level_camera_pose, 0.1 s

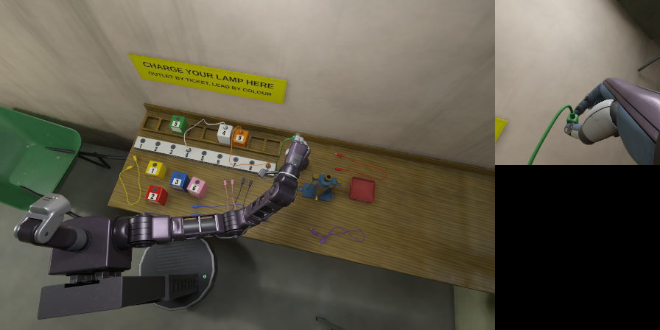R 148 815 421, 17 51 84, 38 -82 42, 2, tips 13 29 104, 13 49 105, 6 37 53, -9 36 47, -18 35 43. Base. Camera 1387, -1 93 37, 100 1 0
R537704355517551584538418542002t500500500i500500500m500500500r500500500l500500500 B500500500

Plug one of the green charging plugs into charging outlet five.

R533718357508557582541423550000t503520493i504481492r500500499
